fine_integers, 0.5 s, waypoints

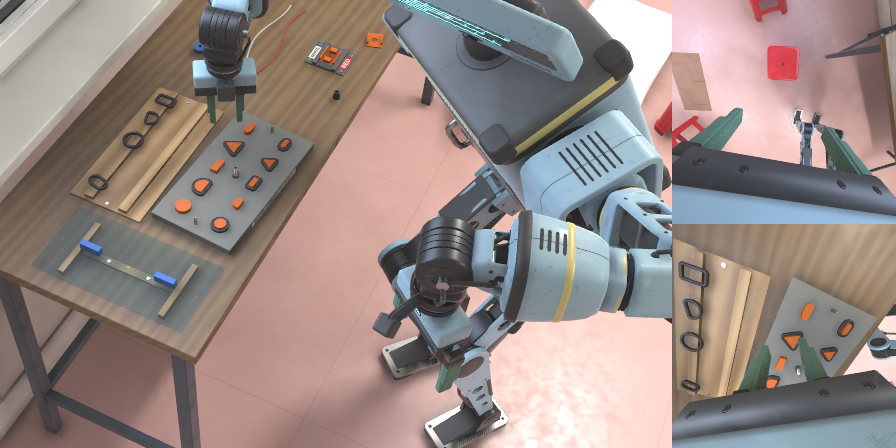R 430 -335 92, -1 1 -100, -95 31 1, 39. L 429 364 307, 0 0 -100, 0 -100 0, 110. Base. Camera 919 911 1456, -32 -53 -78, -89 44 7
42993,-33519,9181,-18384,25459,188,3880,42942,36373,30654,31414,10,10,11000,0,0,0

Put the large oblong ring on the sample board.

47722,-44169,8532,-24825,19205,145,3880,42936,36371,30641,31416,6,3,11000,0,7,0
